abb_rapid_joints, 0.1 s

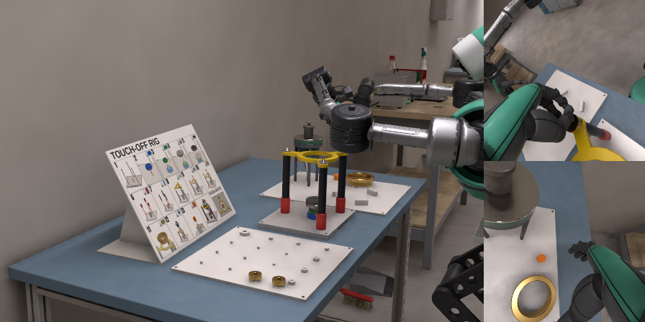R joints 112 66 -103 77 -98 77 -134, 564 -455 120, -27 18 -94, 78 -53 -33, 96, tips 15 -25 116, 21 119 116, 4 120 117, -12 120 114, -28 115 94. L joints 101 14 -76 73 117 -81 -54, 480 -87 212, 1 0 -100, 41 91 0, 0, tips 33 -59 110, 24 -73 125, 5 -46 113, -10 -41 63, -21 -39 58. Torso joints 224. Base. Camera -87 1592 587, 46 -86 -24, -88 -47 1
T_ROB_R: MoveAbsJ [111.6,65.7,-103.3,76.9,-97.5,77.4,-133.7], vmax, fine, tool0;
T_ROB_R: g_MoveTo 96.0;
T_ROB_R: Set_thumb [15.2,-24.9,115.6];
T_ROB_R: Set_index [21.4,118.9,116.0];
T_ROB_R: Set_middle [3.7,119.5,117.2];
T_ROB_R: Set_ring [-12.4,119.5,113.7];
T_ROB_R: Set_little [-28.0,114.7,94.5];
T_ROB_L: MoveAbsJ [100.5,14.0,-76.2,73.3,117.0,-81.5,-53.6], vmax, fine, tool0;
T_ROB_L: g_MoveTo 0.0;
T_ROB_L: Set_thumb [32.5,-59.1,110.5];
T_ROB_L: Set_index [24.3,-72.6,125.2];
T_ROB_L: Set_middle [5.1,-45.8,113.3];
T_ROB_L: Set_ring [-9.8,-40.6,62.7];
T_ROB_L: Set_little [-21.1,-39.0,58.3];
Set_torso [224.5];
Set_base [0.0,0.0,0.0];

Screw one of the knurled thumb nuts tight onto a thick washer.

T_ROB_R: MoveAbsJ [111.2,64.9,-103.4,75.7,-97.3,77.2,-134.1], vmax, fine, tool0;
T_ROB_R: Set_thumb [14.8,-25.4,115.3];
T_ROB_R: Set_index [21.3,118.9,116.0];
T_ROB_R: Set_middle [3.8,119.3,117.6];
T_ROB_R: Set_ring [-12.4,119.6,113.6];
T_ROB_R: Set_little [-28.7,115.9,93.5];
T_ROB_L: MoveAbsJ [100.5,14.5,-76.1,73.1,117.3,-82.0,-52.8], vmax, fine, tool0;
T_ROB_L: g_MoveTo 72.4;
T_ROB_L: Set_thumb [5.5,6.9,120.5];
T_ROB_L: Set_index [23.6,-75.2,125.2];
T_ROB_L: Set_middle [8.1,-92.8,124.3];
T_ROB_L: Set_ring [-9.8,-40.5,64.4];
T_ROB_L: Set_little [-20.8,-39.1,59.1];
Set_base [-0.4,0.2,0.1];
